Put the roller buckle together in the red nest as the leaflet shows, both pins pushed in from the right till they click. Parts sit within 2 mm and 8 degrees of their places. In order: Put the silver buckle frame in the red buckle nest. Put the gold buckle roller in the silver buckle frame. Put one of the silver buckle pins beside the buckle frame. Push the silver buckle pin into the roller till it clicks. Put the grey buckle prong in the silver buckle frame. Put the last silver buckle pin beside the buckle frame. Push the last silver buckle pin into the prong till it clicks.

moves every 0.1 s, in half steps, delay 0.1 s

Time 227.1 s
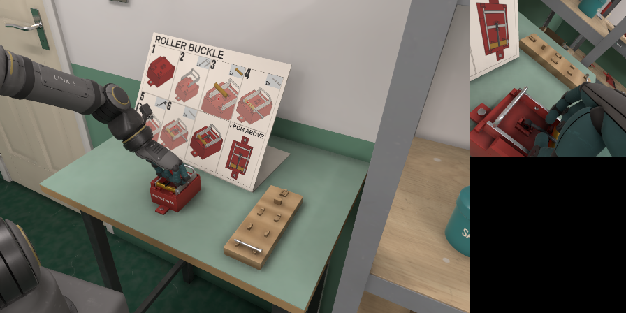C535 R461630410507599515585502448007t515526590i515555591m505537562e395544359

Ri499501501
Ri499501501
hold
Ri499500501
hold
R502494500t500499501i499501501
R502480500
R509462495500494500500t500499500
R520450484498482500500i500499500
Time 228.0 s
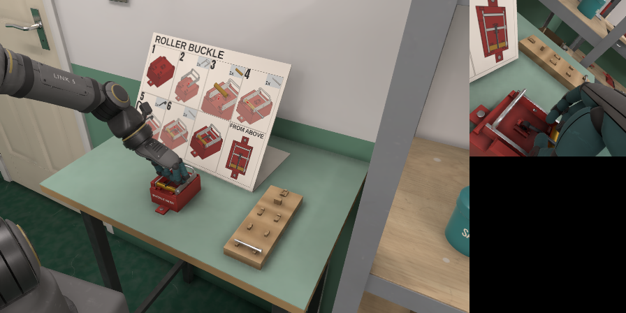C535 R461628410507599515586502449008t515525591i514555592m505537562e396543357

R537454465496464502500i500499499
R557470447494446501500
R570488436492434501500
R570502434492430501500e562466415
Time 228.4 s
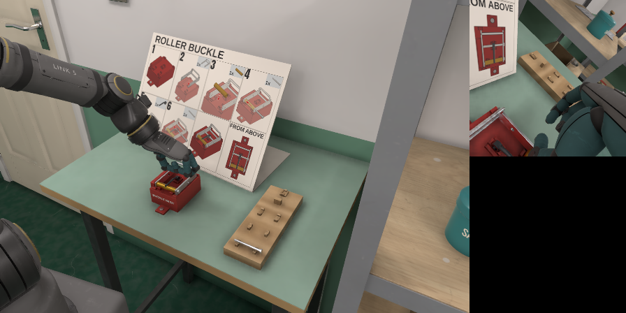C535 R469621403502599514596501473008t515525590i515555592m505537562e405535344

R568508436492430501500e534482439
R568508434492426499500e514490455
R573504430492426499500
R566502436494434497500
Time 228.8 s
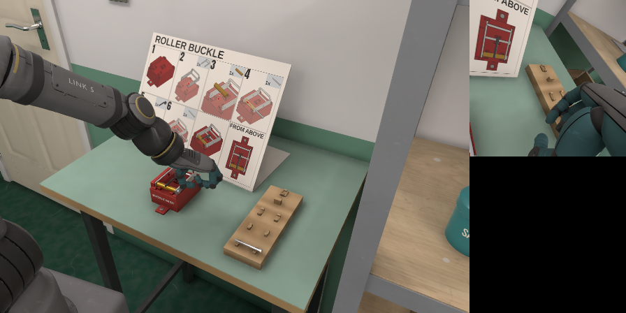C535 R480623391496600509599502516008t515524590i515555592m505537562e410532334

R557502445494446495500
R548502454494454495500
R544502458494458495500
R544500458496458496500
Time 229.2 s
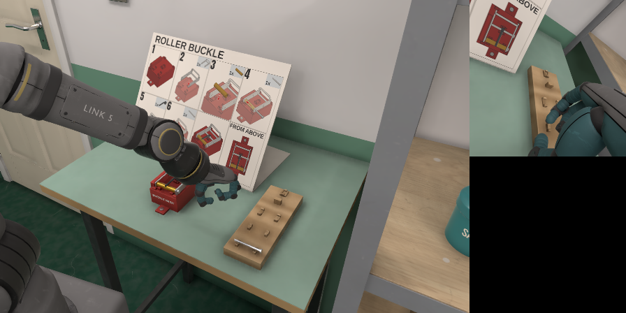C535 R489623383496600505590502544008t515524590i515555592m505537562e415532331

R546500460496458496500
R546500460496456496500
R548502460496452496500
R553508453497446494500
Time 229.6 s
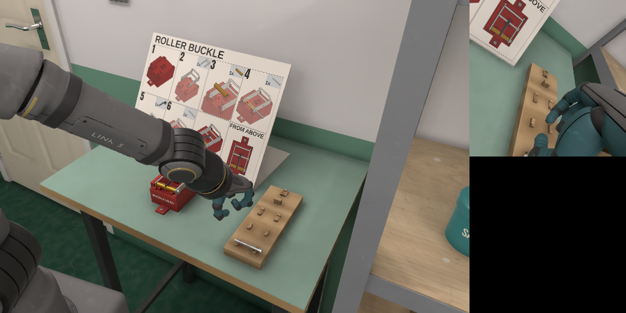C535 R496623376497600501576501565008t515524590i515555592m505537562e421532330

R553518451497444494500
R539534463498460496500
R522540482500478498500e557514469
R507530495500492498500
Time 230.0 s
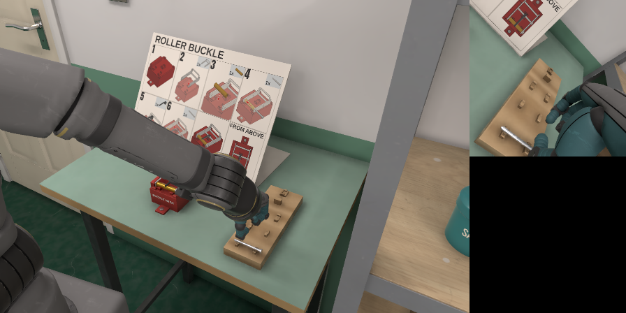C535 R503628369499600500558501582008t515524590i515555592m505537562e432533326

hold
hold
hold
hold
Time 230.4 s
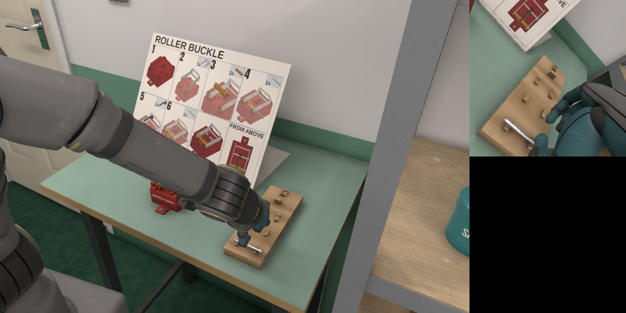C535 R503630369500600500557500582008t515524590i515555592m505537562e434534324

R500516502
R498532500e528508480
R498542500e537514471
R500542500500502500500e539516465
R500536502e535516469
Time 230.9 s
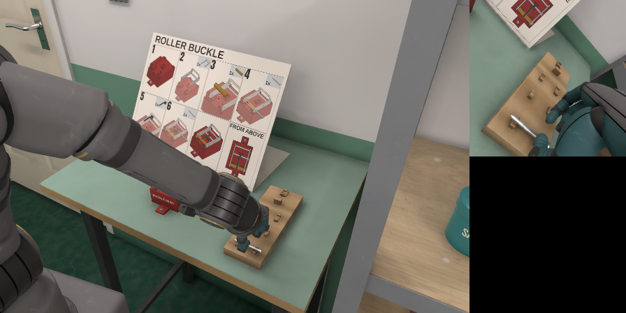C535 R503635369500600500557500582008t515524590i515555592m505537562e439536320

R500530502e528514474
Re518510484
hold
R500504502
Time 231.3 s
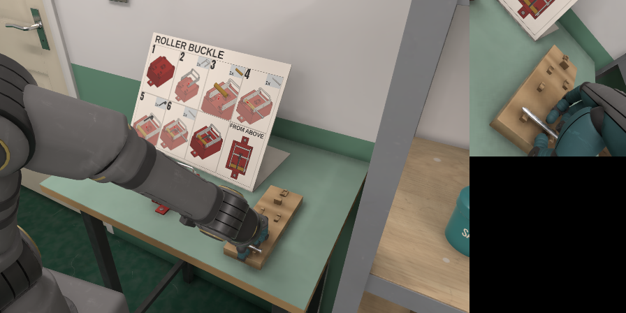C535 R503639369500600500558500582008t515524590i515554591m505537562e442538317

Ri500500501
hold
Rt500500501
R500502500
R500498500i500501502
R500496500
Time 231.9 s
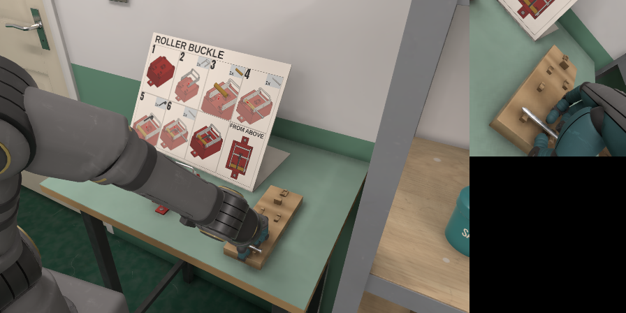C535 R503639369500600500558500582008t515525591i515554592m505537562e442538317

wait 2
R500498502
Ri499500500
hold
Ri500500499
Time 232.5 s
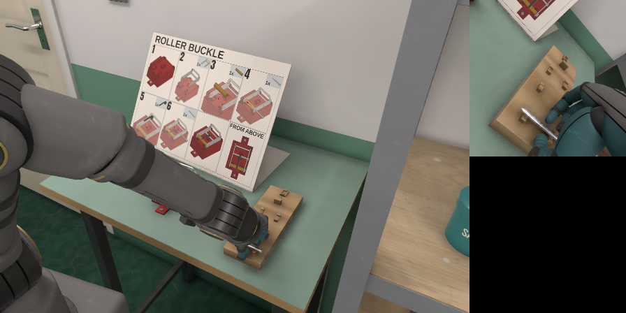C535 R503638369500600500558500582008t515524591i514555592m505537562e441537318

hold
Rt500505499i501494499
Ri501495500
Ri501495500
Ri500495500
Rt500501500i500495500
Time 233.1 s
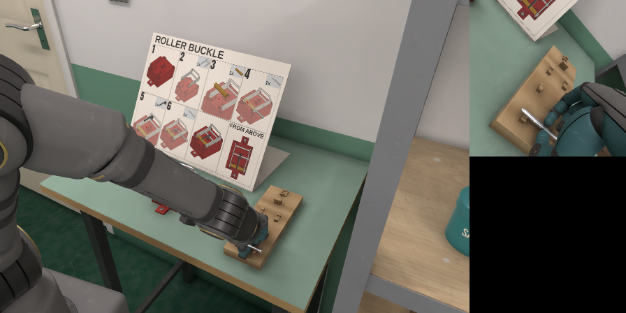C535 R503638369500600500558500582001t515529590i516549592m505537562e441537318

Rt500502500i501495500
Rt500503500i501495499
Rt500499500i500499499
Rt500501499i500499499m500500499
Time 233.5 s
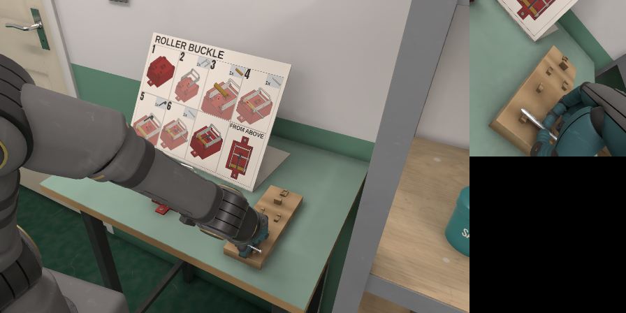C535 R503638369500600500558500582000t515530591i516544592m505537562e441537318

Rm500500498
R500494500t500502499i500498499m500500497
R500482500
R497470510e475488512
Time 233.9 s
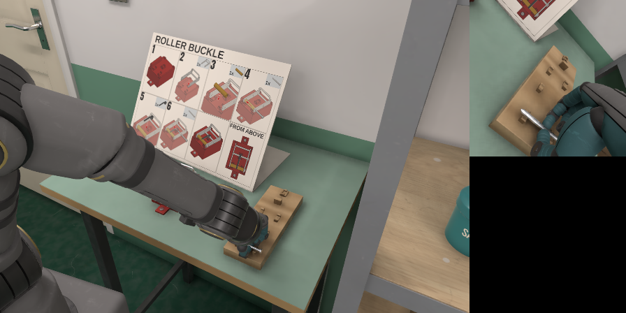C535 R503638369500600500558500582000t515530590i516544592m506537560e440537318

R491462527m500500499
R483466557
R472476588500502500500
R462488611500504502500
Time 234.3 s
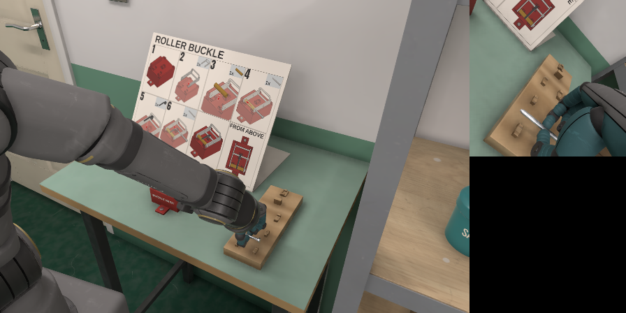C535 R500632376500600500558500582000t515530590i516544591m506537558e436535323

R454496626
R447502624502504500500e504502549
R434508610e496502546
R428510588502502500500e484498541
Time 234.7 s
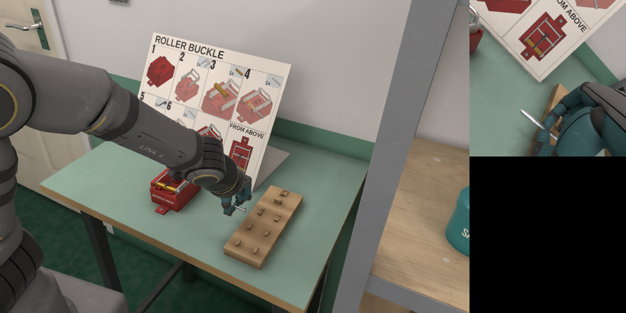C535 R493632394499600500559501580000t515530590i516544591m506537558e436535331

R430508564e479498532
R442506543e480496520
R455504526e485498511
R472500518
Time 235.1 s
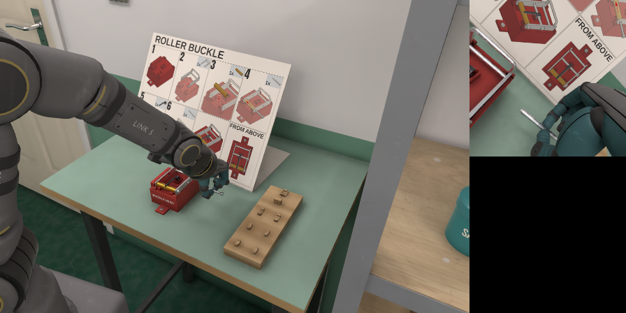C535 R481633405499600500560500580000t515530590i516544591m506537558e433534335

hold
hold
hold
hold
